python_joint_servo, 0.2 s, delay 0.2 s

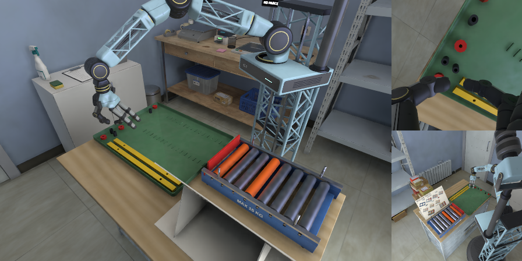R joints 23 67 36 67 -39 58 -133, 902 -65 82, -1 1 -100, -86 50 1, 22, tips 0 -23 158, 30 124 157, 0 22 160, -30 124 157. Torso joints 625. Base. Camera 860 930 715, -30 -74 -60, -93 38 0
arm.servo_j([0.394, 1.170, 0.622, 1.169, -0.676, 1.010, -2.326])
arm.gripper.move(0.022)
arm.move_thumb(0.000, -0.023, 0.158)
arm.move_index(0.030, 0.124, 0.157)
arm.move_middle(0.000, 0.022, 0.160)
arm.move_ring(-0.030, 0.124, 0.157)
torso.move(0.625)
base.move(0.000, 0.000, 0.000)

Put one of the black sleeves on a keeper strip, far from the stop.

arm.servo_j([0.390, 1.184, 0.617, 1.161, -0.678, 1.007, -2.327])
arm.move_ring(-0.030, 0.125, 0.158)
